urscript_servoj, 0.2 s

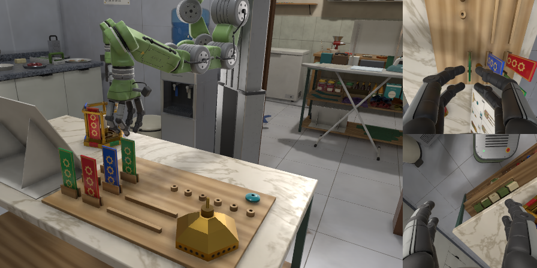R joints 13 -26 88 56 109 161 5, 451 -284 1001, 0 0 -100, 0 100 0, 126, tips 18 -74 147, 18 74 147, -18 74 147, -18 -74 147. L joints 27 15 63 33 124 143 -48, 543 428 1003, 0 0 -100, 82 58 0, 18, tips 18 17 146, 18 -17 146, -18 -17 146, -18 17 146. Torso joints 758. Base. Camera 716 1288 1315, -41 -84 -35, -90 43 3
servoj([0.2316, -0.4535, 1.5307, 0.9705, 1.8946, 2.8096, 0.0921]) # right
rq_move(0) # right
set_thumb([0.018, -0.074, 0.147]) # right
set_index([0.018, 0.074, 0.147]) # right
set_middle([-0.018, 0.074, 0.147]) # right
set_ring([-0.018, -0.074, 0.147]) # right
servoj([0.4635, 0.2677, 1.0930, 0.5691, 2.1591, 2.4966, -0.8294]) # left
rq_move(219) # left
set_thumb([0.018, 0.017, 0.146]) # left
set_index([0.018, -0.017, 0.146]) # left
set_middle([-0.018, -0.017, 0.146]) # left
set_ring([-0.018, 0.017, 0.146]) # left
set_torso([0.758])
set_base([0.000, 0.000, 0.0000])

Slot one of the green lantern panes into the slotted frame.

servoj([0.4681, 0.2602, 1.0652, 0.5925, 2.1758, 2.4747, -0.7999]) # left
set_ring([-0.018, 0.016, 0.146]) # left
